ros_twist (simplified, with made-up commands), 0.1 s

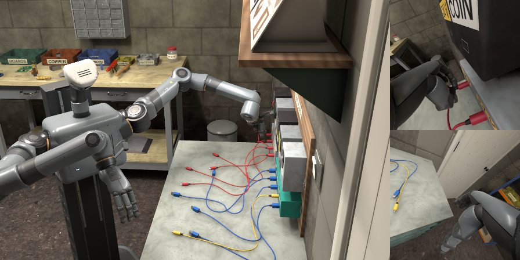R 498 -55 202, 0 0 -100, 100 0 0, 96, tips 17 -13 122, 29 106 123, 6 107 125, -18 107 121. L 240 808 77, 20 25 -95, 76 -65 -1, 0, tips 14 -43 106, 24 -51 109, 6 -45 63, -14 -43 56. Base. Camera 1513 -456 1002, -74 50 -45, 57 82 -3

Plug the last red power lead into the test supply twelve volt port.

right_twist: {linear: {x: 0.004, y: -0.007, z: -0.001}, angular: {x: 0.00, y: 0.00, z: 0.00}}
right_gripper: {position: 0.096}
right_thumb: {thumb_x: 0.000, thumb_y: 0.000, thumb_z: 0.000}
right_index: {index_x: 0.000, index_y: 0.000, index_z: 0.000}
right_middle: {middle_x: 0.000, middle_y: 0.000, middle_z: 0.000}
right_ring: {ring_x: 0.000, ring_y: 0.000, ring_z: 0.000}
left_twist: {linear: {x: -0.008, y: 0.005, z: -0.016}, angular: {x: 0.00, y: 0.00, z: 0.00}}
left_gripper: {position: 0.000}
left_thumb: {thumb_x: 0.000, thumb_y: 0.000, thumb_z: 0.000}
left_index: {index_x: 0.000, index_y: 0.000, index_z: 0.000}
left_middle: {middle_x: 0.000, middle_y: 0.000, middle_z: 0.000}
left_ring: {ring_x: 0.000, ring_y: 0.000, ring_z: 0.000}
cmd_vel: {linear: {x: 0.000, y: 0.000}, angular: {z: 0.00}}
